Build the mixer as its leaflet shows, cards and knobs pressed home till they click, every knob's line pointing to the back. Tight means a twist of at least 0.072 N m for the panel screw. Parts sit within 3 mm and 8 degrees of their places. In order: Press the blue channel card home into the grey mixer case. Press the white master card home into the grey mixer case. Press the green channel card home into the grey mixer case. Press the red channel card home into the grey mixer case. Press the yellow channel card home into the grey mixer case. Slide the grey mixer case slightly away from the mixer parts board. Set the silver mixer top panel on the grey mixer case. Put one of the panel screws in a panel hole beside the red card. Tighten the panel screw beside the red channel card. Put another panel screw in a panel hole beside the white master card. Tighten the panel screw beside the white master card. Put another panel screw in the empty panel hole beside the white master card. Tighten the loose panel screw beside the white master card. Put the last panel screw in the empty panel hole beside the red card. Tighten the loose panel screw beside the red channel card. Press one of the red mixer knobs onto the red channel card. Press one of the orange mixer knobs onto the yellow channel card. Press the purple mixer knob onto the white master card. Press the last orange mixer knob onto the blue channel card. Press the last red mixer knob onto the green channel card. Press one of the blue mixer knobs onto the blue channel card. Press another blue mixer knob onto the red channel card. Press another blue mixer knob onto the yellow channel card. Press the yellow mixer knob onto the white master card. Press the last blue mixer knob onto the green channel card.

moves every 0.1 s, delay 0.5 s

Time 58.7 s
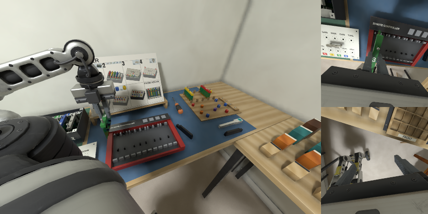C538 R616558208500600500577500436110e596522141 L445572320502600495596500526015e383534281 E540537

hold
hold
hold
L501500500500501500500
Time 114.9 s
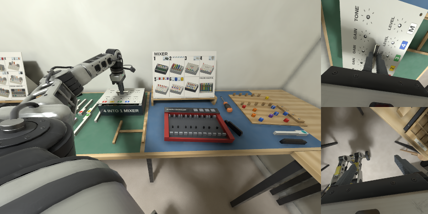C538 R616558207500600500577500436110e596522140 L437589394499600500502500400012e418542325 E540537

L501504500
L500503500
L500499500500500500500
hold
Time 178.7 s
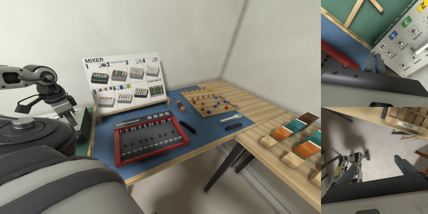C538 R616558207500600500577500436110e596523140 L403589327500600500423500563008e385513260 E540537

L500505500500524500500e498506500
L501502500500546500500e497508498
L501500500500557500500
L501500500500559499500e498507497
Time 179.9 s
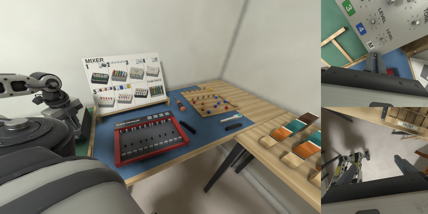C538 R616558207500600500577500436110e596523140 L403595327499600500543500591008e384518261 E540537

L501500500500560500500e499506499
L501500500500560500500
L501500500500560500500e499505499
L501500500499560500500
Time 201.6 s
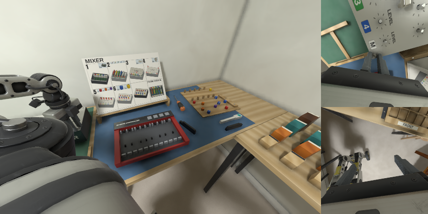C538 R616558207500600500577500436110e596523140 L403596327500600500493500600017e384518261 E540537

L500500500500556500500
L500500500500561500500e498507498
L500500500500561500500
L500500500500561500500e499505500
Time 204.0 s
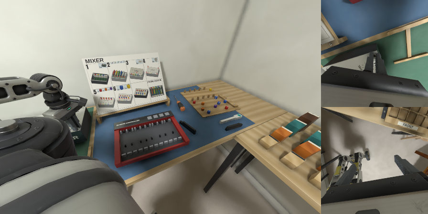C538 R616558207500600500577500436110e596523140 L403596327500600500462500408008e383525259 E540537

L501499499500536500500e500502499
L501499499499514500500
hold
hold
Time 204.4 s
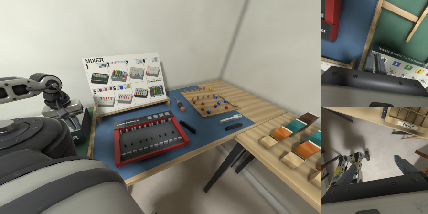C538 R616558207500600500577500436110e596523140 L403596327500600500404500471008e382527259 E540537

L501499499500476500510
L501499499500452500509e500498499
L500500500500442500500
L499501500500443500500e500500500
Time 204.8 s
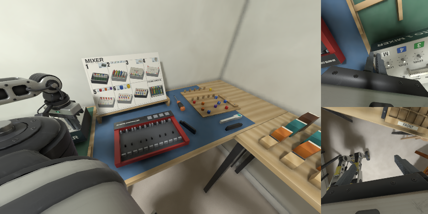C538 R616558207500600500577500436110e596523140 L403596327500600500401500515008e382527259 E540537

L499500500500443500500
L500499500500442500500
L500500500500442500500e500499500
L500500500500443500500
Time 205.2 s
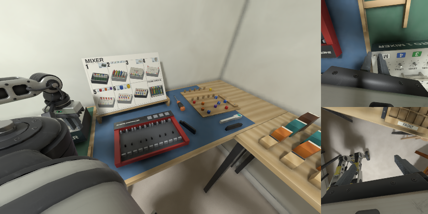C538 R616558207500600500577500436110e596523140 L403595327500600500402500481017e382527259 E540537

L500500500500443500500
L500500500500442500500e501497502
L500500500500442500500
L500500500500443500500e500499500
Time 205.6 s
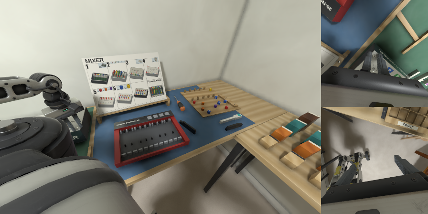C538 R616558207500600500577500436110e596523140 L403595327500600500458500409017e383525260 E540537

L500500500500443500500
L500500500500442500500e500498499
L500500500500442501500
L500500500500443501500e501496502
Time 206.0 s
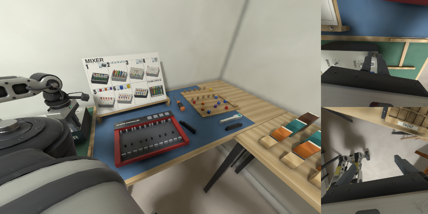C538 R616558207500600500577500436110e596523140 L403595327500600500540500408017e383524260 E540537

L500500500500443500500
L500500500500443500500e500498500
L500500500500442500500
L500500500500442500500e501497501
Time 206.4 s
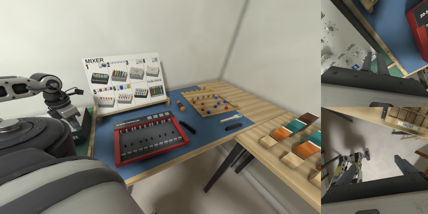C538 R616558207500600500577500436110e596523140 L403596327500600500595500469017e383523260 E540537

L500500500500443500500
L500500500500443501500e501496501
L500500500500442501500
L500500500500442500500e501496502
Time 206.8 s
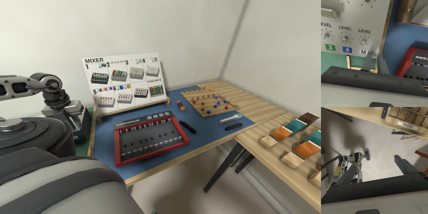C538 R616558207500600500577500436110e596523140 L403596327500600500591500541017e383522260 E540537

L500500500500443500500
L500500500500451500483e501497502
L500500500500490500500
L500500500500532500500
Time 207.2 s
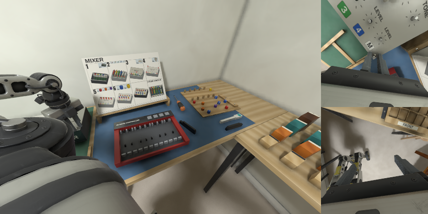C538 R616558207500600500577500436110e596523140 L403595327500600500530500595017e384519261 E540537

L500500500500554500500e498506497
L500500500500558500500
L500500500500558499500e499505499
L500500500500558500500
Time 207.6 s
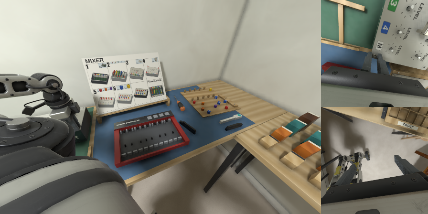C538 R616558207500600500577500436110e596523140 L403596327500600500450500587008e384518261 E540537

L500500500500558500500e499506499
L501500500500558500500
L501500500500558500500e499506499
L501500500500558500500
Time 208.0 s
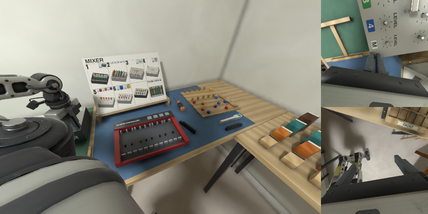C538 R616558207500600500577500436110e596523140 L403596327500600500523500597008e384520261 E540537

L501500500500558499500e499505499
L501500500500559499500
L501500500500559500500e499506499
L501500500500558500500
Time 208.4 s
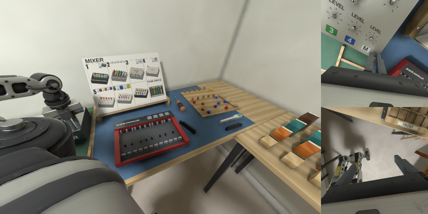C538 R616558207500600500577500436110e596523140 L403596327500600500583500556008e383521260 E540537

L501500500499558500500
L501500500499558499500e499504499
L501500500500558499500
L501500500500558499500e499506498
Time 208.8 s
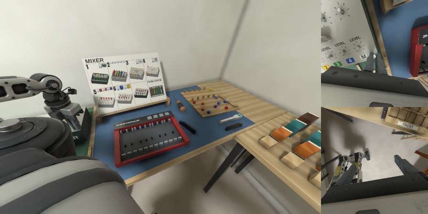C538 R616558207500600500577500436110e596523140 L403596327500600500593500464008e383523260 E540537

L501500500500558500500
L501500500500558500500
L501500500500559500500e500503501
L501500500499555500500
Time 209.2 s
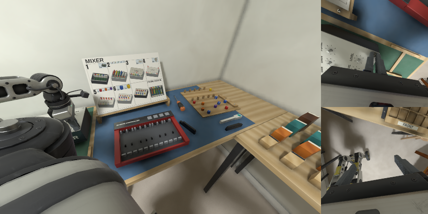C538 R616558207500600500577500436110e596523140 L403596327499600500544500410008e383524260 E540537

L501500500499535500500
L500500500500513500500
hold
hold
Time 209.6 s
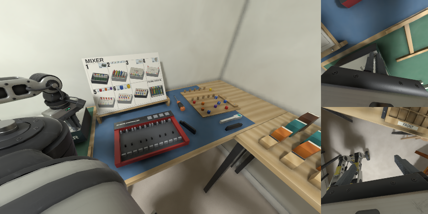C538 R616558207500600500577500436110e596523140 L403596327500600500452500412008e383526259 E540537

L500500501500522499500e499505498
L500500501500544499500
L501500501500553500500
L501500500500550500500e500502501
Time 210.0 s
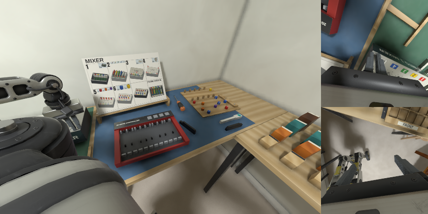C538 R616558207500600500577500436110e596523140 L403596327500600500420499440008e383526260 E540537

L501500500500532500500
hold
hold
hold
